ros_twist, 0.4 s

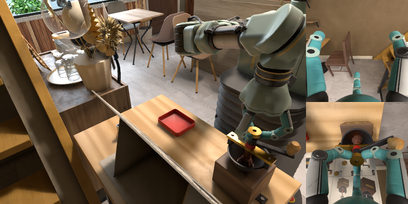R 427 155 185, 1 0 -100, 51 86 0, 23, tips 0 -19 132, 17 9 132, -18 10 132. L 399 509 381, 99 14 -7, 15 -89 44, 142, tips 0 82 147, 71 -41 147, -71 -41 147. Base. Camera 802 324 540, -43 -70 -57, -82 56 -7

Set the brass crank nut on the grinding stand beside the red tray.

right_twist: {linear: {x: 0.001, y: -0.001, z: 0.001}, angular: {x: -0.01, y: 0.01, z: 1.24}}
right_gripper: {position: 0.008}
right_thumb: {thumb_x: 0.000, thumb_y: 0.000, thumb_z: 0.000}
right_index: {index_x: -0.002, index_y: 0.001, index_z: -0.001}
right_middle: {middle_x: 0.000, middle_y: 0.000, middle_z: 0.000}
left_twist: {linear: {x: 0.000, y: 0.000, z: 0.000}, angular: {x: 0.00, y: 0.00, z: 0.00}}
left_gripper: {position: 0.142}
left_thumb: {thumb_x: 0.000, thumb_y: 0.000, thumb_z: 0.000}
left_index: {index_x: 0.000, index_y: 0.000, index_z: 0.000}
left_middle: {middle_x: 0.000, middle_y: 0.000, middle_z: 0.000}
cmd_vel: {linear: {x: 0.000, y: 0.000}, angular: {z: 0.000}}
